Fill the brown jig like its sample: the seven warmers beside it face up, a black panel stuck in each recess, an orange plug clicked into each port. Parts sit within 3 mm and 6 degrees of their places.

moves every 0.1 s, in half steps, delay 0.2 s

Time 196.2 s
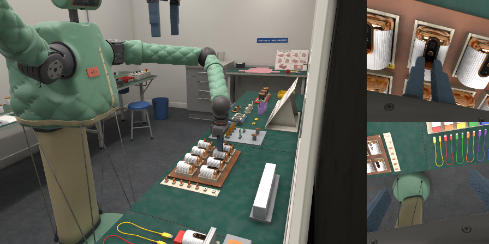C519 R489505431500600500467500406110e362443414 L540640546500600500459500409010e531543666

L499500503
hold
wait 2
L499488503
L498476501
L493462492
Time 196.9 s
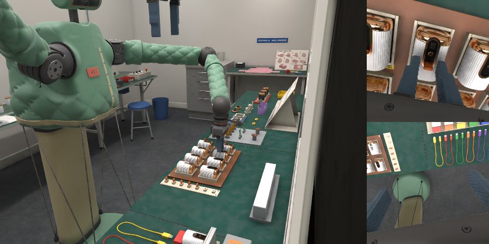C519 R489505431500600500467500406110e363443414 L540641546500600500459500409023e532542665

L485452480
L476450457
L465456438
L455470420
L449484409
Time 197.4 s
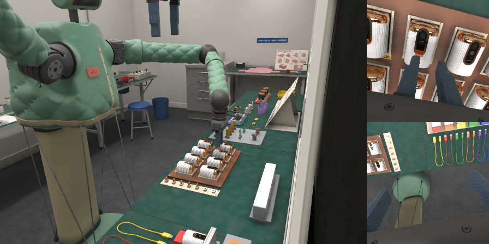C519 R489505431500600500466500406110e362443414 L538631541500600500459500409023e533538662

L448498405e511510398
L446510406
L447520408
L448530412
L451538415
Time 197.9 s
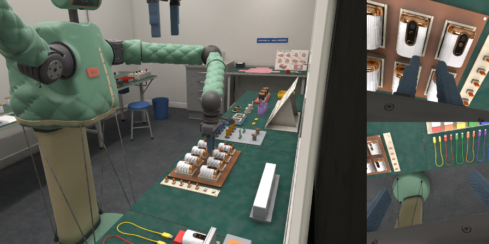C519 R489505430500600500467500406110e363443414 L525629518500600500459500409023e536539639

L454546418
L459548427
L464544436
L474530458
L481518475
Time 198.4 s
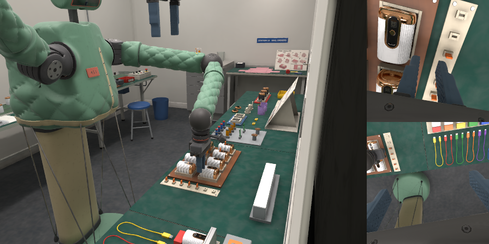C519 R489505431500600500467500406110e363443414 L513640495500600500459500409023e534548614

L493506492
hold
hold
hold
L499502503
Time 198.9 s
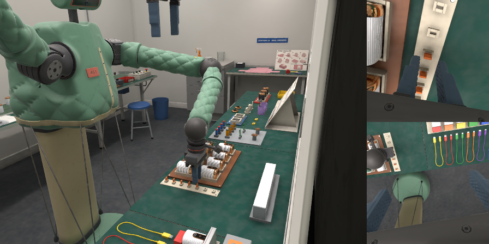C519 R489505431500600500467500406110e363443414 L509645488500600500459500409023e532552607

L498508501
L499516503
L501518502
L501520502
L499516503
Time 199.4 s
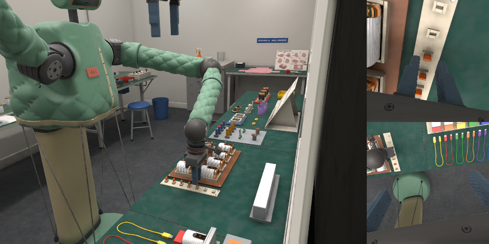C519 R489505431500600500466500406110e363443414 L509647488500600500459500409023e531553607

L499514503
L499508503
hold
hold
L499498503500500500476
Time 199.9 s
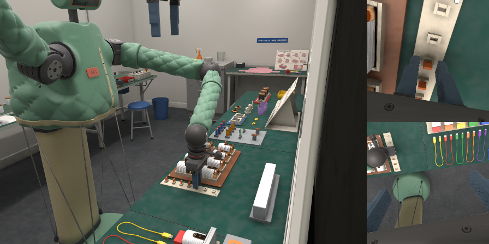C519 R489505431500600500467500406110e363443414 L509652488500600500459500409023e531556606

hold
hold
hold
hold
hold
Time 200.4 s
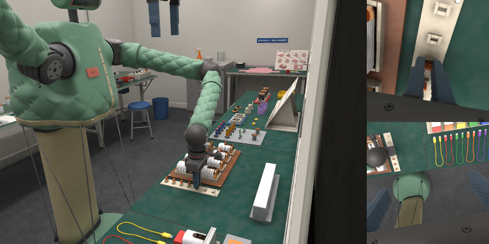C519 R489505431500600500467500406110e363443414 L509652488500600500459500409010e531556606

L499488503
L497476505
L499460517
L502448531
L505438555e514460544
L508438575e515462566
L510444594e514466582
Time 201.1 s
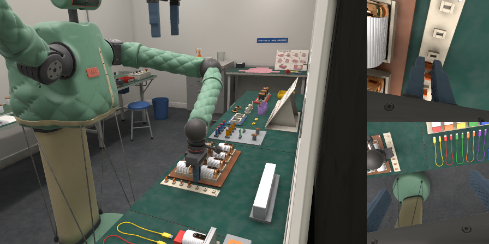C519 R489505431500600500467500406110e363443414 L509645491500600500459500409010e532552610

L508456603
L508464609
L508474609
L509484611
L511494610
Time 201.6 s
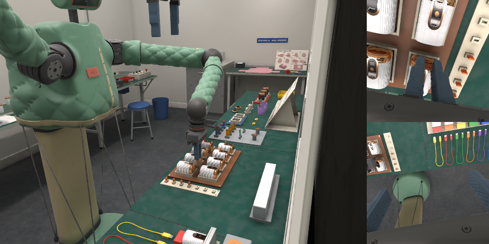C519 R489505431500600500467500406110e363443414 L512633515500600500459500409010e536542634

L511504612e487494601
L511514610e483496596
L508518596
L507522584
L505518559
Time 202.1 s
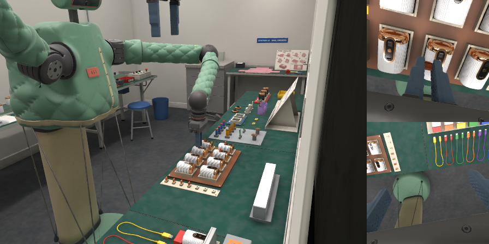C519 R489505431500600500466500406110e363443414 L515633546500600500459500409010e531539667

L502510537
L502504518
hold
hold
hold
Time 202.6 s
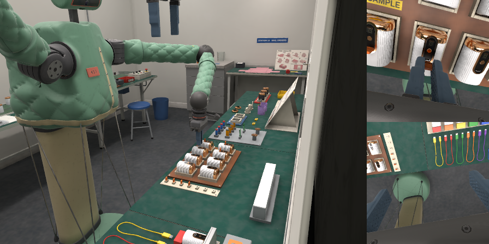C519 R489505431500600500466500406110e363443414 L516637557500600500459500409010e529540676

L495500504
L493504504
L495506504
L496508501
L496508501
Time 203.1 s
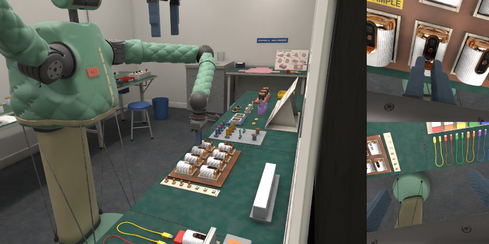C519 R489505431500600500467500406110e363443414 L515638558500600500459500409010e529541676

L497508503
L499506503
L499504503
L499506503
L499506503
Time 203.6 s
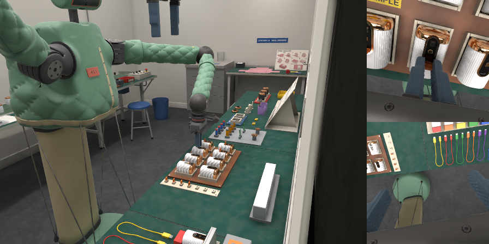C519 R489505431500600500467500406110e363443414 L515640557500600500459500409010e529542676

hold
hold
L501508502
L501514502
L501520502
L501524502
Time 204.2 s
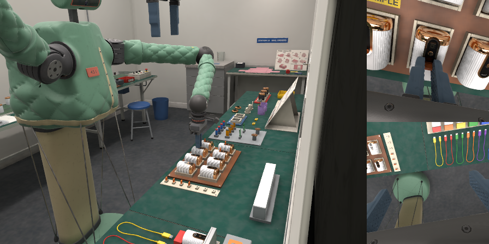C519 R489505431500600500467500406110e363443414 L515640557500600500459500409010e529542675

L501524502
L501522502
L501514502
L499506503
L499500503
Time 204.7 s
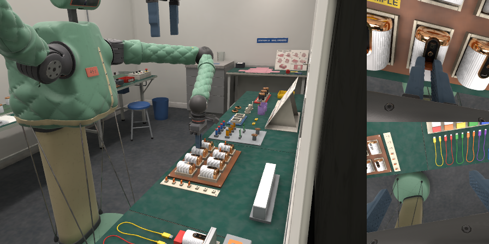C519 R489505431500600500467500406110e363443414 L515641557500600500459500409010e529543675

L499494503
L499490503
L499488503499500498500
hold
hold
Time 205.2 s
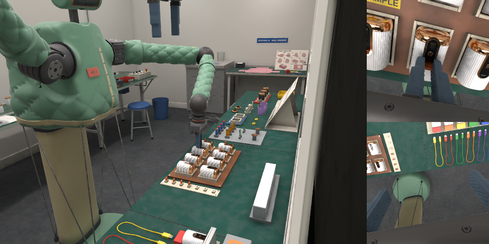C519 R489505431500600500467500406110e363443414 L515640557500600500459500409010e529542676

hold
hold
hold
hold
L497500503
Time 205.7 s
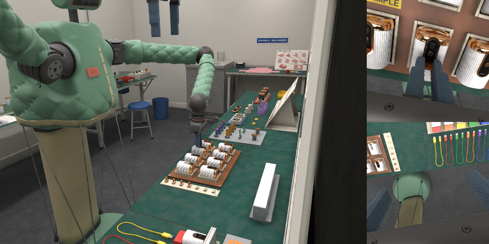C519 R489505431500600500467500406110e363443414 L515639557500600500459500409010e529542676

L497504503e503500491
L497504503
L498502501500500500513
hold
hold
hold
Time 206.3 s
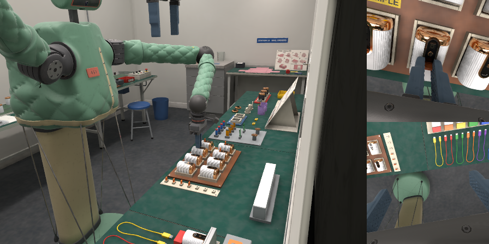C519 R489505431500600500467500406110e363444414 L515641558500600500459500409010e529542675

hold
hold
L499488503
L498476501
L497462490
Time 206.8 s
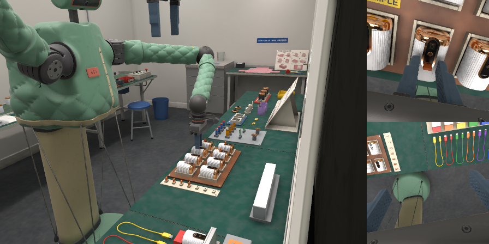C519 R489505431500600500467500406110e363444414 L515641557500600500459500409023e529542675

L493452477
L488450451
L483458430
L478472408e524496400
L477484398e521504386
